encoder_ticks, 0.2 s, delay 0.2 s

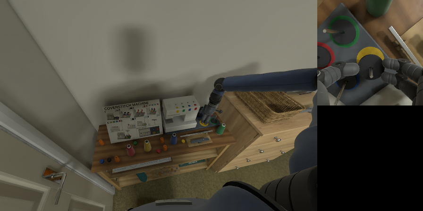R joints 91 64 -122 97 -59 -3 -12, 662 -552 66, -1 1 -100, -69 72 2, 42, tips 0 -32 159, 15 32 161, -15 33 161. Torso joints 823. Base. Camera 135 -27 881, 69 -15 -71, -22 -98 0
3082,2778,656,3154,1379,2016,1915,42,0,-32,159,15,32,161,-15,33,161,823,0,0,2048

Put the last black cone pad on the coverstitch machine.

3044,2764,658,3131,1414,2007,1907,28,0,-24,155,15,27,158,-15,26,159,823,0,0,2048
